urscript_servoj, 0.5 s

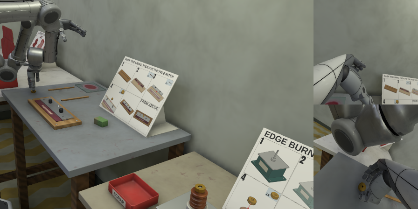R joints 105 5 -123 85 -56 2 169, 434 239 36, 0 1 -100, 8 100 1, 38, tips 14 24 135, 25 78 135, 7 78 135, -11 44 71. L joints 33 16 -11 133 19 -84 71, 639 113 346, 41 -73 -55, -91 -31 -26, 104, tips 9 10 133, 25 -112 135, 7 -113 135, -11 -113 131. Torso joints 772. Camera 199 -1450 558, 51 79 -34, 86 -51 9
servoj([1.8380, 0.0825, -2.1512, 1.4760, -0.9793, 0.0377, 2.9478]) # right
rq_move(162) # right
set_thumb([0.014, 0.024, 0.135]) # right
set_index([0.025, 0.078, 0.135]) # right
set_middle([0.007, 0.078, 0.135]) # right
set_ring([-0.011, 0.044, 0.071]) # right
servoj([0.5773, 0.2828, -0.1859, 2.3229, 0.3284, -1.4639, 1.2469]) # left
rq_move(0) # left
set_thumb([0.009, 0.010, 0.133]) # left
set_index([0.025, -0.112, 0.135]) # left
set_middle([0.007, -0.113, 0.135]) # left
set_ring([-0.011, -0.113, 0.131]) # left
set_torso([0.772])

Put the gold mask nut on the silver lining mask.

servoj([1.8112, 0.0722, -2.1484, 1.4477, -0.9799, 0.0465, 2.9314]) # right
rq_move(161) # right
set_thumb([0.014, 0.023, 0.135]) # right
set_middle([0.007, 0.078, 0.136]) # right
set_ring([-0.011, 0.043, 0.071]) # right
